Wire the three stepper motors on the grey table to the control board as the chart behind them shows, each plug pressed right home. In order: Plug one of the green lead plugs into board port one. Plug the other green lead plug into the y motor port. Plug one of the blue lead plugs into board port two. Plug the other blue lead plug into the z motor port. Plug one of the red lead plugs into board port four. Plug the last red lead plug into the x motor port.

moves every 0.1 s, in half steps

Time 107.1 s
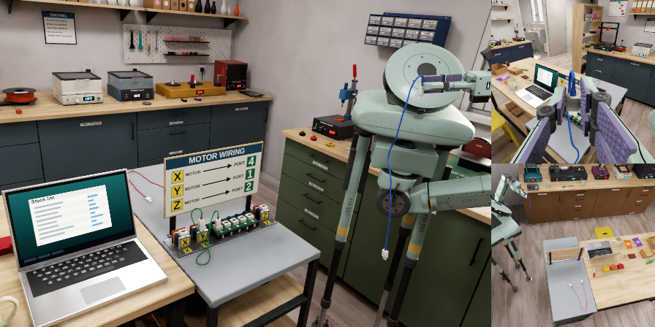C521 R623527490405517524525500597017e717596498

hold
hold
hold
hold
hold
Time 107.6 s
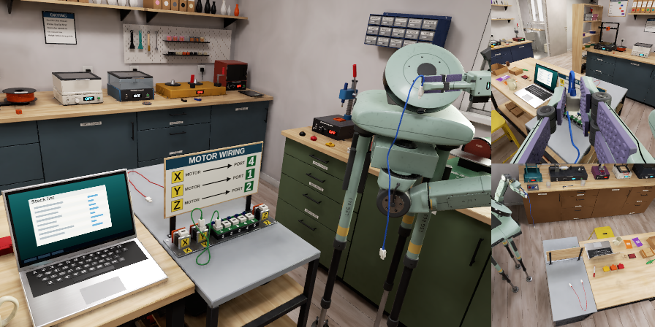C521 R623527490405517524525500597017e717596498

hold
hold
hold
hold
hold
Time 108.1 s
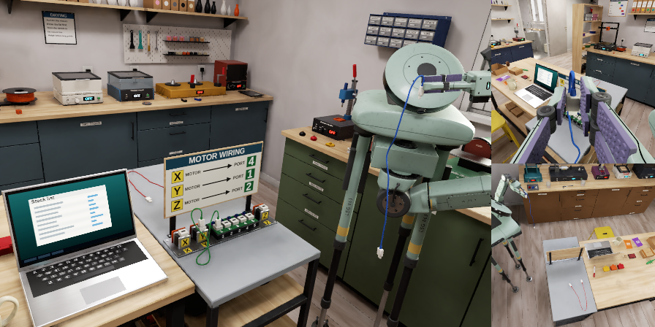C521 R623527490405517524525500597017e717596498

hold
hold
hold
hold
hold
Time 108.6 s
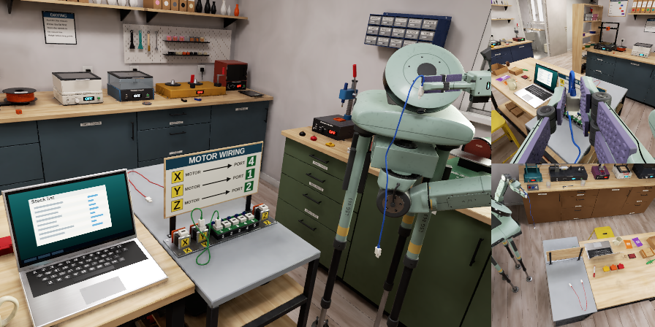C521 R623527490405517524525500597017e717596498

hold
hold
hold
hold
hold
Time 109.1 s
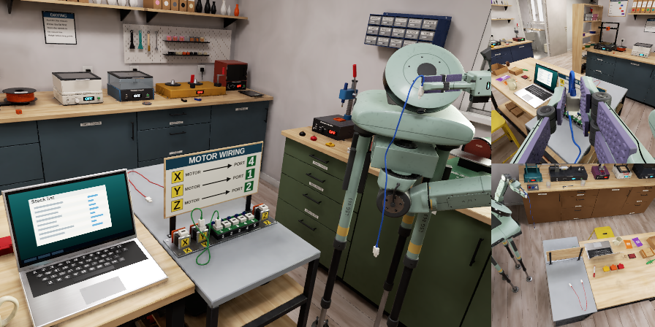C521 R623527490405517524525500597017e717596498

hold
hold
hold
hold
hold
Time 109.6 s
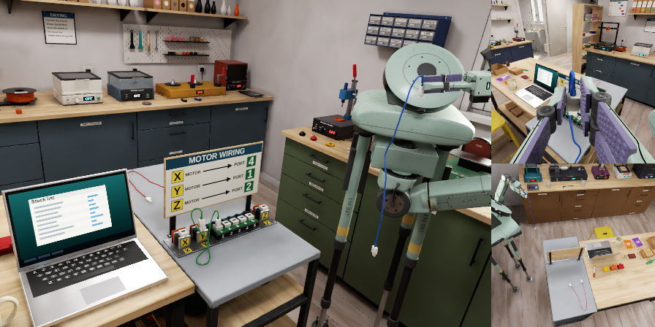C521 R623527490405517524525500597017e717596498

hold
hold
hold
hold
hold
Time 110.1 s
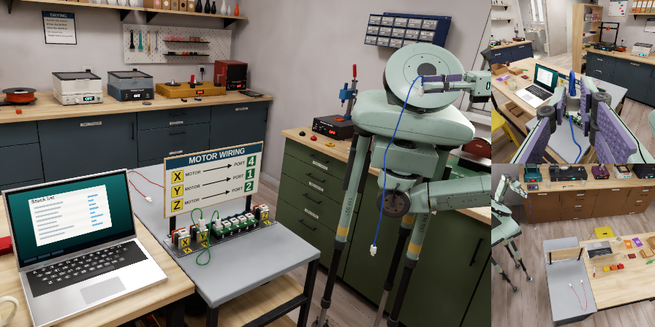C521 R623527490405517524525500597017e717596498

hold
hold
hold
hold
hold
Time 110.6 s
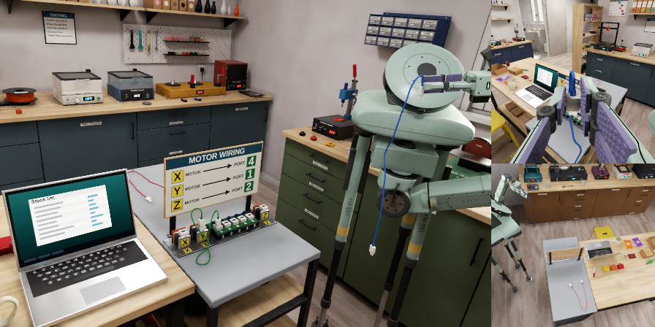C521 R623527490405517524525500597017e717596498

hold
hold
R498500500
R484500502500502500500
R469500504
